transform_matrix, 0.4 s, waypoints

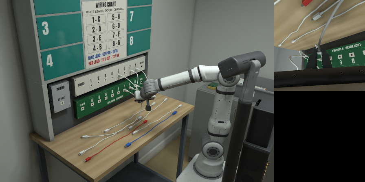R 500 38 124, 57 -46 -68, 62 78 0, 11. Base. Camera -236 1134 774, 52 -75 -41, -81 -58 2
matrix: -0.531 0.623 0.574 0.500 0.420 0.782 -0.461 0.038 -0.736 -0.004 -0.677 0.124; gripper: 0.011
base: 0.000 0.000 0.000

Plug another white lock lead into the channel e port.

matrix: -0.637 0.352 0.686 0.505 0.236 0.936 -0.261 0.029 -0.734 -0.005 -0.679 0.120; gripper: 0.000
